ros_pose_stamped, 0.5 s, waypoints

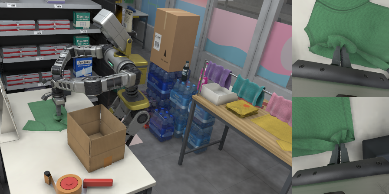R 424 -148 30, -1 1 -100, 9 -100 -1, 4. L 464 88 53, 0 0 -100, 9 -100 0, 4. Base. Camera 699 1537 956, -44 -77 -46, -89 44 12
right_pose: {position: {x: 0.4237, y: -0.1482, z: 0.0298}, orientation: {x: -0.999, y: -0.046, z: 0.005, w: 0.003}}
right_gripper: {position: 0.0042}
left_pose: {position: {x: 0.4637, y: 0.0881, z: 0.0529}, orientation: {x: 0.999, y: 0.044, z: -0.002, w: 0.000}}
left_gripper: {position: 0.0042}
base: {forward: 0.0000, left: 0.0000, turn_left: 0.000}

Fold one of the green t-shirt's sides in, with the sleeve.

right_pose: {position: {x: 0.4288, y: -0.1475, z: 0.0154}, orientation: {x: -0.999, y: -0.046, z: 0.004, w: 0.003}}
right_gripper: {position: 0.0064}
left_pose: {position: {x: 0.4799, y: 0.0886, z: 0.0201}, orientation: {x: 0.999, y: 0.044, z: -0.001, w: 0.000}}
left_gripper: {position: 0.0060}
